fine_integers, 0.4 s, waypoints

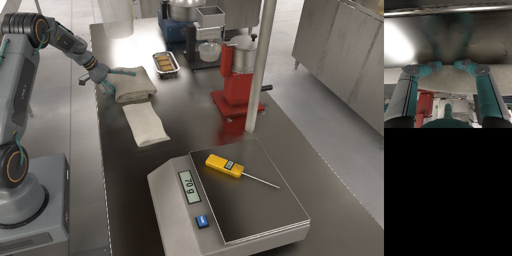R 393 540 23, 49 -2 -87, 48 84 25, 88, tips 0 -23 146, 20 11 147, -95 55 129. Camera 397 -660 788, 21 73 -65, 96 -28 0
39335,54030,2303,7450,25261,1672,8778,0,-2272,14640,1968,1139,14686,-9526,5544,12870

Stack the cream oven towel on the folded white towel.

39706,54042,2250,7428,25279,1646,8731,0,-2238,14635,2029,1167,14717,-9492,5513,12913
